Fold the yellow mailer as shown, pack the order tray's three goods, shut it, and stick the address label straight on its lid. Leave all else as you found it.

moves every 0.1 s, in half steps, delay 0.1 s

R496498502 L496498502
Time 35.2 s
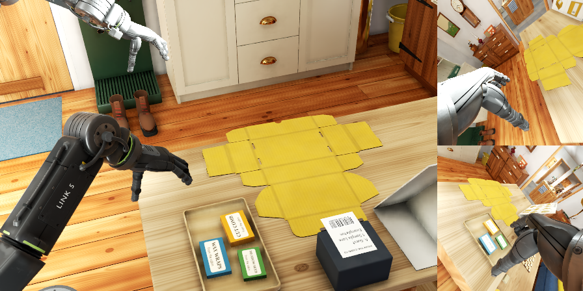C538 R463657423500600500584500554080t513490603i518589604m503590605r489590602l476588586e404644354 L447649529500600500416500446081t513510603i518411604m503410605r489410602l476412586e359599552

B500501499
B501504497
B503507494
B504511490
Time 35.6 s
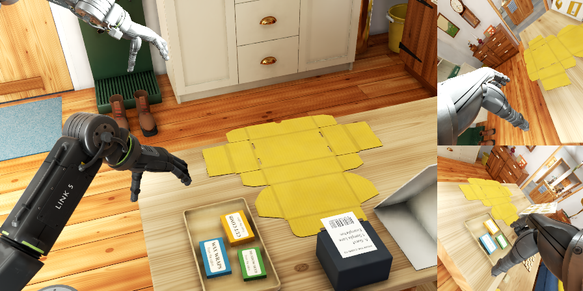C538 R462657423500600500585500553080t513490603i518589604m503590605r489590602l476588586e403644355 L447648529499600500415500447081t513510603i518411604m503410605r489410602l476412586e360599554

B505514487
B507518484
B508521480
R498498501 B509524477
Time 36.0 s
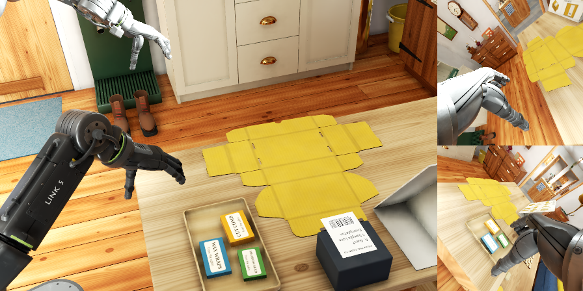C538 R458657425500600500587500549080t513490603i518589604m503590605r489590602l476588586e396644359 L449648531499600500413500451081t513510603i518411604m503410605r489410602l476412586e363599560

B511528475
B512531472
B513534468
B515537465
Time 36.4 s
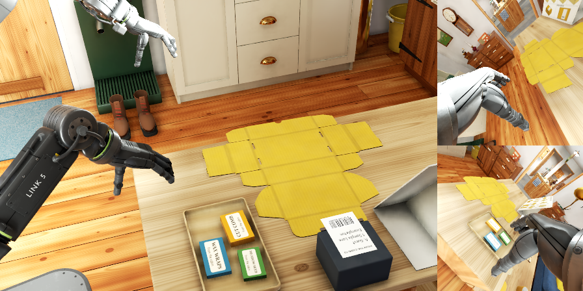C538 R453657427500600500591500541080t513490603i518589604m503590605r489590602l476588586e385644368 L452649535499600500409500459081t513510603i518411604m503410605r489410602l476412586e369599570

B516541463
L498500501 B517543461
B518546458
B519548455
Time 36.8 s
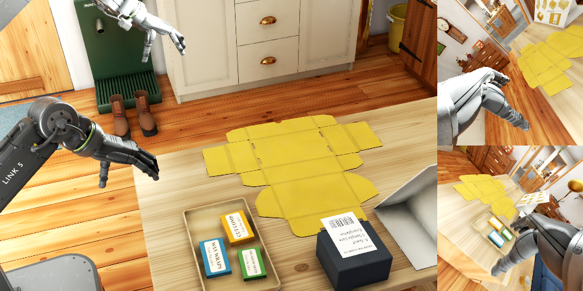C538 R445657432500600500595500530080t513490603i518589604m503590605r489590602l476588586e370644381 L457649539499600500405500470081t513510603i518411604m503410605r489410602l476412586e379599584

B521551453
B522553451
B522555449
B523557447
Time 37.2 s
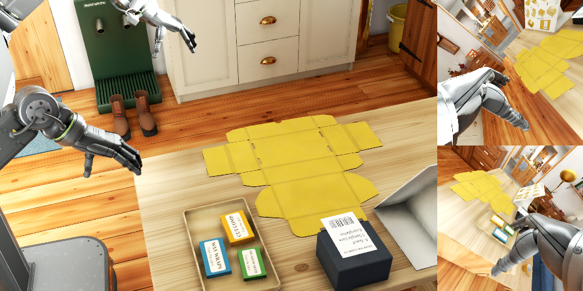C538 R436657439500600500599500515080t513490603i518589604m503590605r489590602l476588586e354644400 L464649542499600500401500485081t513510603i518411604m503410605r489410602l476412586e394599599

B525559445
B526561444
B526562442
B526563441
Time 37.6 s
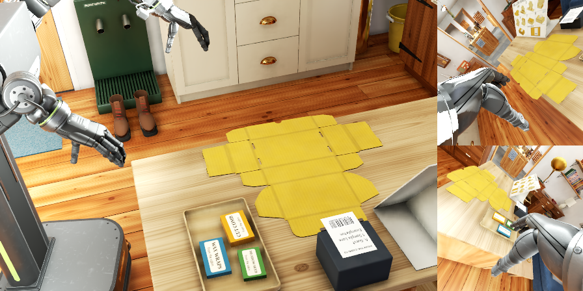C538 R428657448500600500600500500080t513490603i518589604m503590605r489590602l476588586e344644418 L472649545500600501400500500081t513510603i518411604m503410605r489410602l476412586e408599610

B527565440
B528566438
B528567437
B529568437
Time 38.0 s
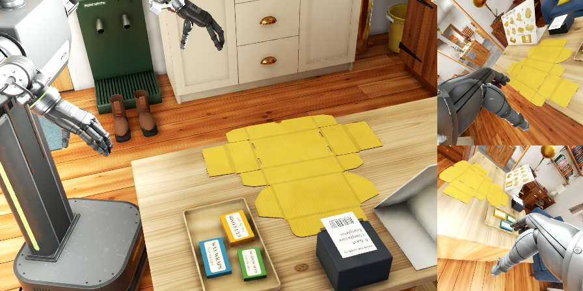C538 R419657461500600500598500479080t513490603i518589604m503590605r489590602l476588586e329644453 L483649547500600501402500521081t513510603i518411604m503410605r489410602l476412586e437599625

B529568437
B529568436
B529569436
B529569436
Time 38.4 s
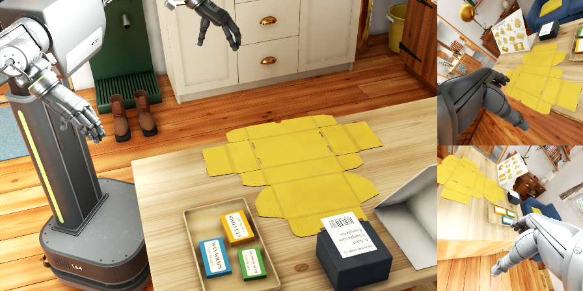C538 R414657475500600500592500460080t513490603i518589604m503590605r489590602l476588586e324644485 L493649547500600501408500540081t513510603i518411604m503410605r489410602l476412586e464599633

B529569436
B529568436
B529568437
B528567438
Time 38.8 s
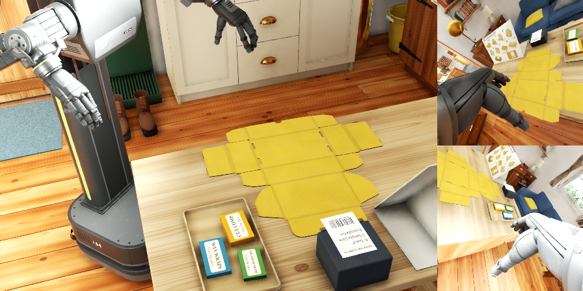C538 R412657490500600500582500443080t513490603i518589604m503590605r489590602l476588586e326644517 L504649545500600501418500557081t513510603i518411604m503410605r489410602l476412586e492599634

B528566438
B528565439
B527565440
B526563441
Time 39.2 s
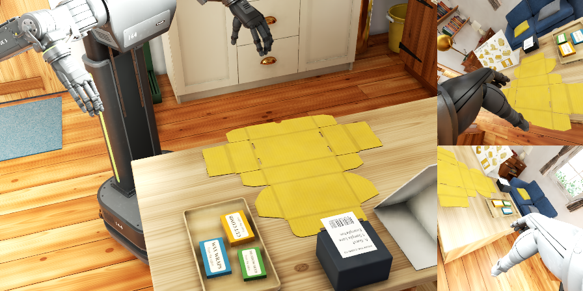C538 R412657504500600500570500429080t513490603i518589604m503590605r489590602l476588586e333644547 L513649541500600501430500572081t513510603i518411604m503410605r489410602l476412586e518599631

B525561443
B525560445
B524558446
B523556448
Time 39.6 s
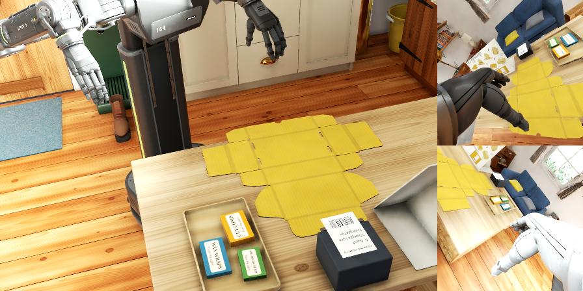C538 R415657517500600500557500418080t513490603i518589604m503590605r489590602l476588586e344644573 L520649536500600501444500583081t513510603i518411604m503410605r489410602l476412586e541599624

B522553450
B521551453
B520549455
B519547457
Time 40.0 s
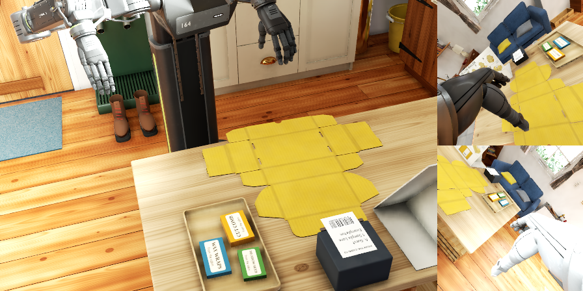C538 R419657527500600500544500410080t513490603i518589604m503590605r489590602l476588586e358644594 L526649530500600501456500590081t513510603i518411604m503410605r489410602l476412586e559599614

B517544459
B516541462
B515538465
B514535467
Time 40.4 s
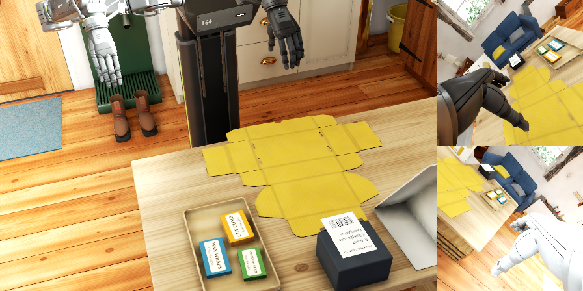C538 R423657535500600500533500405080t513490603i518589604m503590605r489590602l476588586e370644608 L530649526500600501467500595081t513510603i518411604m503410605r489410602l476412586e573599605

B513532470
B511529474
B509526477
B508523479
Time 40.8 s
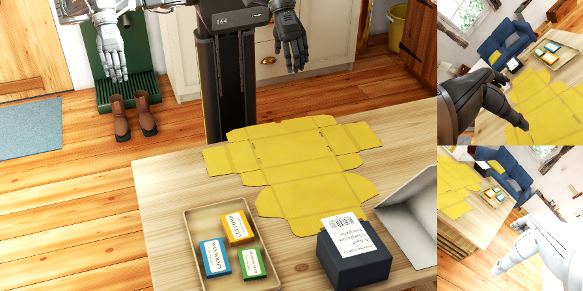C538 R427657540500600500526500403080t513490603i518589604m503590605r489590602l476588586e378644616 L532649522500600501475499597081t513510603i518411604m503410605r489410602l476412586e580599599

B507519482
B506515486
B505512489
B503509492
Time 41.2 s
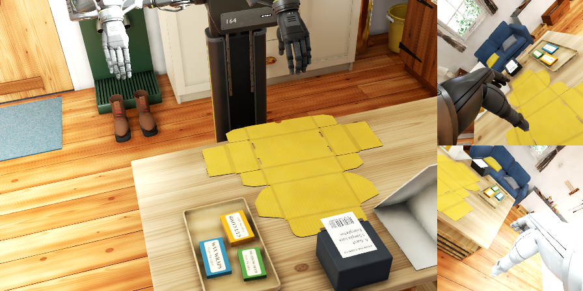C538 R429657543500600500520500402080t513490603i518589604m503590605r489590602l476588586e386644622 L534649520500600501480500598081t513510603i518411604m503410605r489410602l476412586e587599593

B502505495
hold
hold
hold
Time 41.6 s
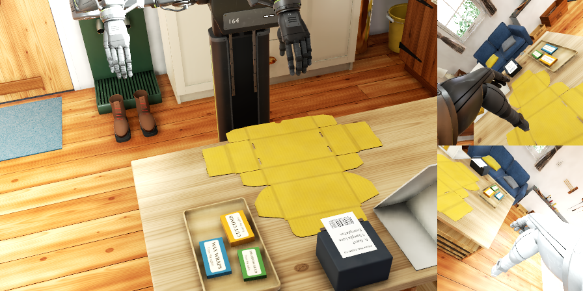C538 R429657544500600500519500402080t513490603i518589604m503590605r489590602l476588586e387644623 L534649519500600500481500598081t513510603i518411604m503410605r489410602l476412586e588599592

hold
R505500502
R504506500499498498500
R506512499501496497500
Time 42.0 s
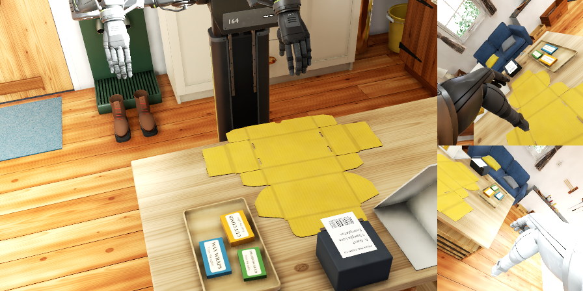C538 R430658543500600500520500402080t513490603i518589604m503590605r489590602l476588586e387644623 L534649519500600500481500598081t513510603i518411604m503410605r489410602l476412586e588599592

R506518498500494496500e502516499
R509524496502490495500e502520495
R513530495501488493500e501526497
R519536494501486491500e504526494
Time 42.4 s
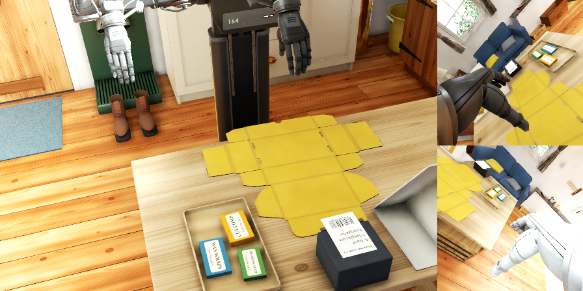C538 R431662542503600501524500403080t513490603i518589604m503590605r489590602l476588586e387647623 L534649519500600500481500598081t513510603i518411604m503410605r489410602l476412586e588599592

R525542492501484491500e506530489
R533544490500482489500e507534486
R540548487499480487500e508538483
R548550486499476487500e507538482
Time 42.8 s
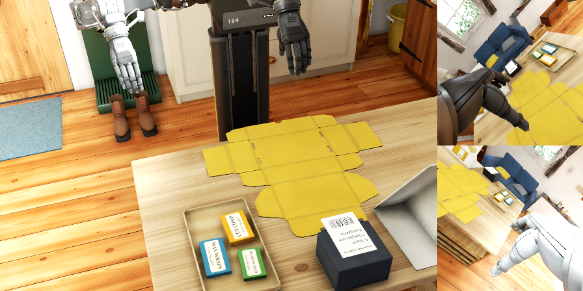C538 R435668541508600502533499405080t513490603i518589604m503590605r489590602l476588586e388651622 L534649519500600500481500598081t513510603i518411604m503410605r489410602l476412586e588598592

R559552486496474486500e512538473
R568552486496470486500e513538470
R579550486496468486500e517538462
R588548486495466487500e519536457
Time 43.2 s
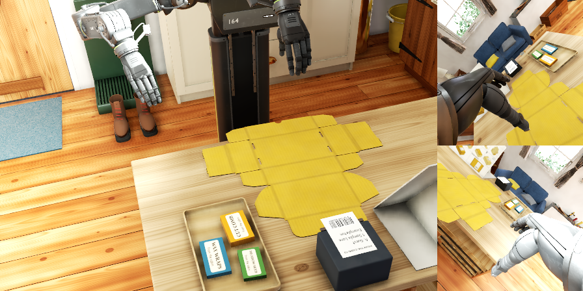C538 R447678537516599503549495413080t513490603i518589604m503590605r489590602l476588586e390659616 L534649519500600500481500598081t513510603i518411604m503410605r489410602l476412586e588599592

R595546488493464488500e520532455
R599542493491464489500
R602538495492462491500e525524446
R603534497491462493500e526518443
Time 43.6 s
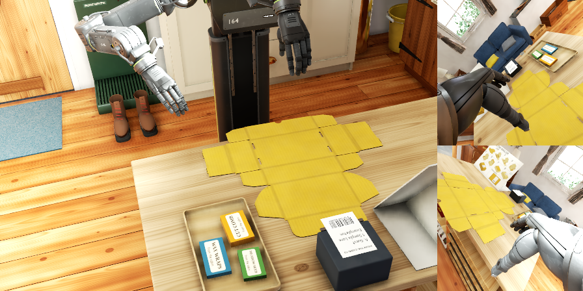C538 R461685536521598504564489424080t513490603i518589604m503590605r489590602l476588586e393662610 L534649519501600500481500598081t513510603i518411604m503410605r489410602l476412586e588599592

R600532501490462496500e526510443
R596530505488464497500e528500443
R587528506487464499500e525492446
R578524510487466501500e524486449
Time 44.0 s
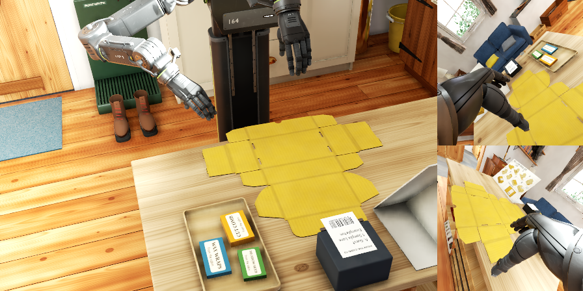C538 R479692535522598503580484442080t513490603i518589604m503590605r489590602l476588586e398664598 L534649519500600500481500598081t513510603i518411604m503410605r489410602l476412586e588599592

R567522510489468505500e521482452
R557522511489472505500e521480456
R548522510490476507500e517480462
R539520510490478507500e514478468
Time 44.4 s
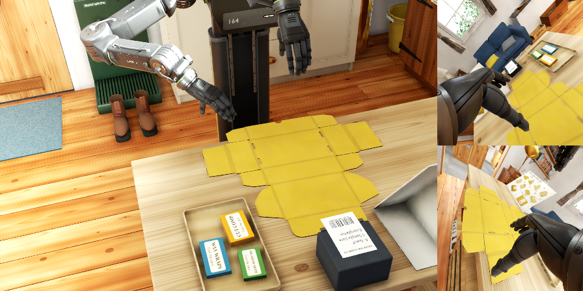C538 R489696537518598500589483458080t513490603i518589604m503590605r489590602l476588586e402661591 L534649519500600500481500598081t513510603i518411604m503410605r489410602l476412586e588598592

R530516509491482508500e515478470
R523512508492484508500e511480476
R516510506493488505500e511482480
R510508504495492504500e507486486
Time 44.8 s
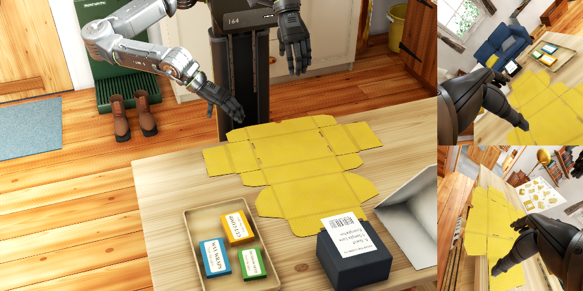C538 R493699537514599497594485468080t513490603i518589604m503590605r489590602l476588586e404657586 L534649519500600500481500598081t513510603i518411604m503410605r489410602l476412586e588599592

R506506504
R505502502498496501500
hold
hold
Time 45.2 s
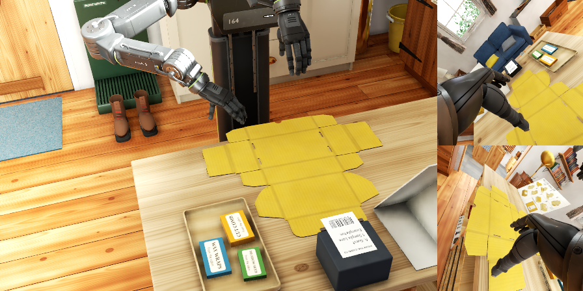C538 R494700538514599496595486471080t513490603i518589604m503590605r489590602l476588586e404656585 L534649519500600500481500598081t513510603i518411604m503410605r489410602l476412586e588598592

hold
hold
hold
R502498504
R502496506
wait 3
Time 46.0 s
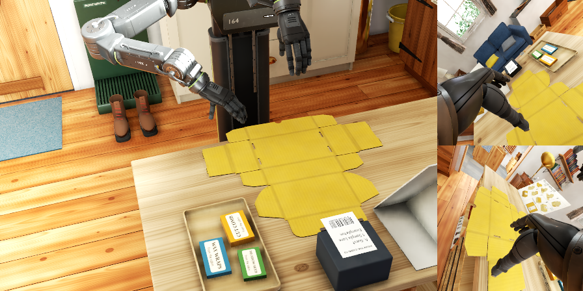C538 R494699538514599496595486471080t513490603i518589604m503590605r489590602l476588586e404656586 L534649519500600500481500598081t513510603i518411604m503410605r489410602l476412586e588599592

hold
L498500505501500502500
L488504507505500511500
L472508512509498527500e504510494
L453510518514496544500e508516492
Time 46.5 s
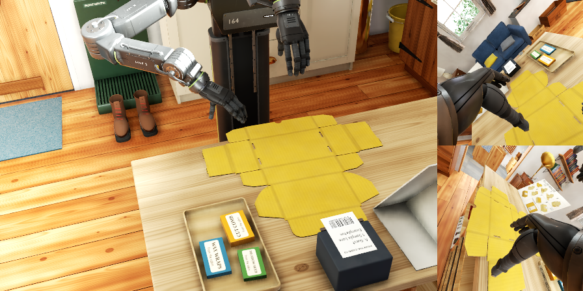C538 R494699538514599496595486471080t513490603i518589604m503590605r489590602l476588586e404656586 L531649520495600503481496598081t513510603i518411604m503410605r489410602l476412586e588599591

L433510526522492562500e511520491
L412500533532488580500e516528487
L398482535539482596500e520534485
L390458534548474612500e524542485
